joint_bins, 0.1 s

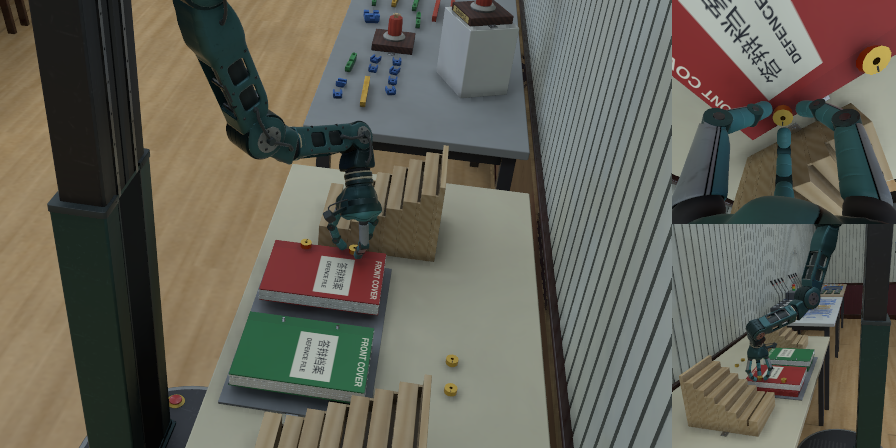R joints -48 14 63 -36 -94 -64, 352 208 820, -1 1 -100, -42 91 1, 33, tips 0 -25 152, 22 13 153, -21 12 152. Torso joints 832. Base. Camera 484 -1265 1900, -10 82 -57, 99 16 6

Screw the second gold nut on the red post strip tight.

128 118 141 125 154 91 58 128 128 128 128 128 128 128 128 128 128 128 128 128
